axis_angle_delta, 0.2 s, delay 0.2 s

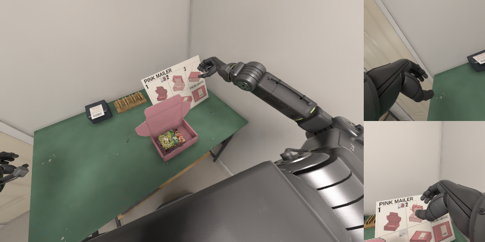R 538 -270 351, 50 61 -62, 86 -33 38, 25, tips 13 20 105, 18 57 105, 4 58 105, -10 58 102, -23 60 92. L 436 435 237, 49 8 -87, -72 -52 -46, 31, tips 13 -18 104, 18 -61 105, 3 -62 105, -10 -62 102, -23 -64 92. Base. Head -21 53. Camera 121 -25 642, 56 -21 -80, -36 -93 0

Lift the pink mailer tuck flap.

right position: 3.0 7.5 0.1; rotation: -0.03 -0.05 1.00 5.4; gripper: 2.5; thumb: 0.0 0.1 -0.1; index: 0.0 0.0 0.0; middle: 0.0 -0.1 0.0; ring: 0.0 0.0 0.0; little: -0.1 0.0 0.0
left position: 0.0 0.0 0.0; rotation: 0.02 -0.93 -0.38 0.1; gripper: 3.2; thumb: 0.0 0.0 0.0; index: 0.0 -0.1 0.0; middle: 0.0 0.0 0.0; ring: 0.0 0.0 0.0; little: 0.0 0.0 0.0
base: -0.7 -1.9 -4.2
